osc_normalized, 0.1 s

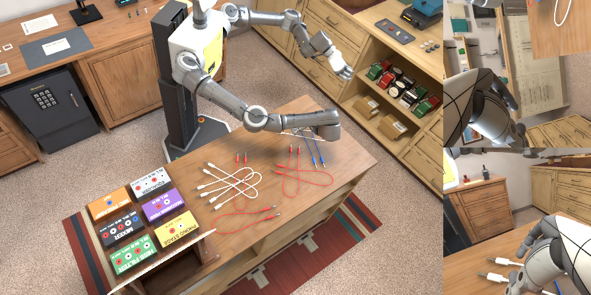R 610 -120 59, -65 -17 -74, -25 97 0, 12, tips 16 30 122, 18 71 124, 7 47 81, -11 43 72. L 780 203 202, 74 37 -56, -45 90 0, 12, tips 16 -31 122, 18 -71 123, 7 -47 80, -11 -44 71. Base. Camera 658 -1136 1288, -21 51 -83, 91 41 2

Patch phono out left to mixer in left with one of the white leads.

[-0.049, -0.013, -0.051, 0.000, 0.000, 0.000, 0.76, 0.000, 0.000, 0.000, 0.000, 0.000, 0.000, 0.000, 0.000, 0.000, 0.000, 0.000, 0.000, 0.000, 0.000, 0.000, 0.000, 0.000, 0.000, 0.77, 0.000, 0.000, 0.000, 0.000, 0.000, 0.000, 0.000, 0.000, 0.000, 0.000, 0.000, 0.000, 0.000, 0.000, 0.000]
